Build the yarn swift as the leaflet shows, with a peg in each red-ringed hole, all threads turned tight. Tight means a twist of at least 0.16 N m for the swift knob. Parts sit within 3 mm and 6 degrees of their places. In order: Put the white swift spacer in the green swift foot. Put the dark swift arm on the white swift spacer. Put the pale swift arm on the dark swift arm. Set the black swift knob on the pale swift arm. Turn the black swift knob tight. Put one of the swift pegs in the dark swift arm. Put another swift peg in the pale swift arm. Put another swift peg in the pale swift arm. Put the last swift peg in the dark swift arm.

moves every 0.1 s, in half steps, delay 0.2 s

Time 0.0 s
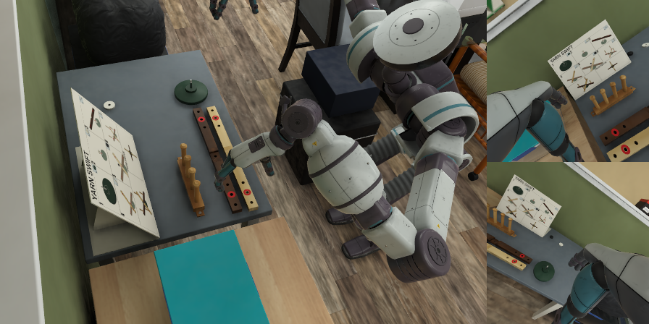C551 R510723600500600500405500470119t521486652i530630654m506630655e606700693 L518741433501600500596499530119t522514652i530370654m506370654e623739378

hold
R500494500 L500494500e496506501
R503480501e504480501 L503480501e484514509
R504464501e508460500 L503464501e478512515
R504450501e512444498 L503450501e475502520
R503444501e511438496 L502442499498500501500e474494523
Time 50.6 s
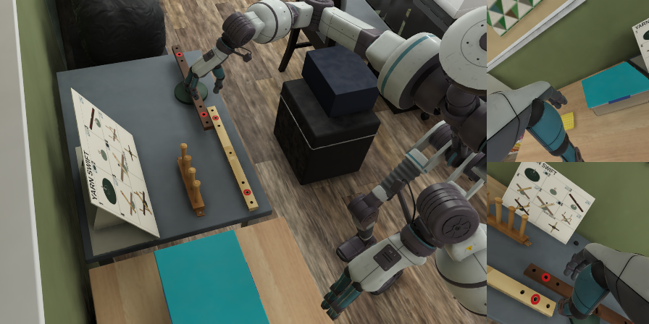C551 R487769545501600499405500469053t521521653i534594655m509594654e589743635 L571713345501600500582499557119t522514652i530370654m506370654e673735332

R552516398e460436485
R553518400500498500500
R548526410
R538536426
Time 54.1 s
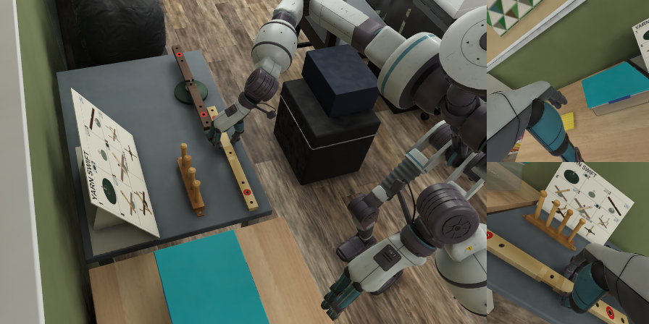C551 R505792509500600500406500467026t521535653i534581655m509581654e570719625 L571713345501600500582499557119t522514652i530370654m506370654e673735332

R500476500
R500468500t504535487m499483493
R500456500
R500446500
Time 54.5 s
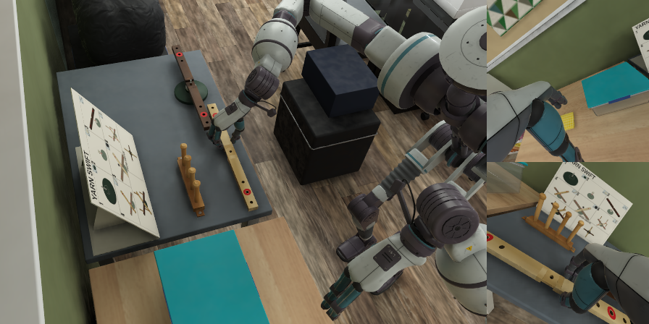C551 R505789509500600500406500467026t521534653i533580655m509580654e571719626 L571713345501600500582499557119t522514652i530370654m506370654e673735332

R495434504500498500500
R492422509499492498500
R484430522499484498500
R471454536500472500500
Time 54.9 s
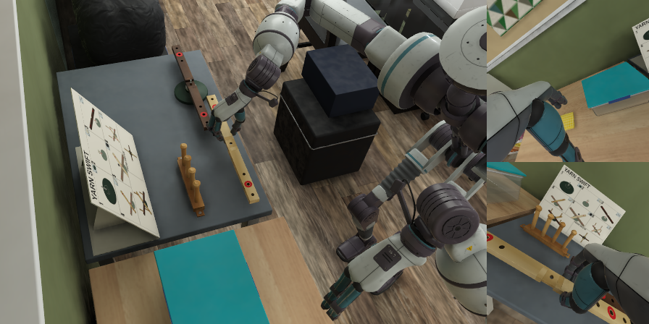C551 R505778509499600500406499466026t521535653i533581655m509580654e572720627 L571713345501600501582499557119t522514652i530370654m506370654e673735332

R464482547500464500500t504534488
R462492552500462500500
R462496552499462498500e526534515
R462494552500462500500e521520512
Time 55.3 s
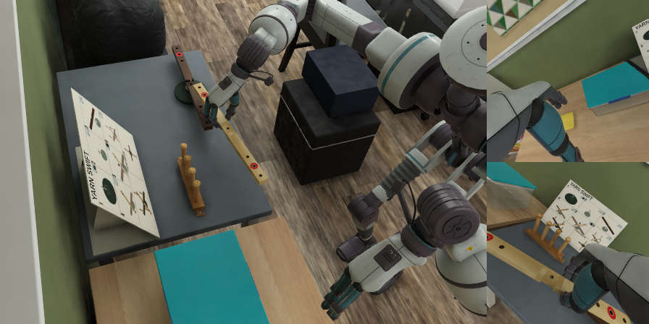C551 R500769517500600500415500447026t521534653i533580655m509580654e577728630 L571713345501600501582499557119t522514652i530370654m506370654e673735332

R462496552500464500500t503533488i498482494m499484493
R462496552500464500500
R462496552499462498500
R462498554499462498500
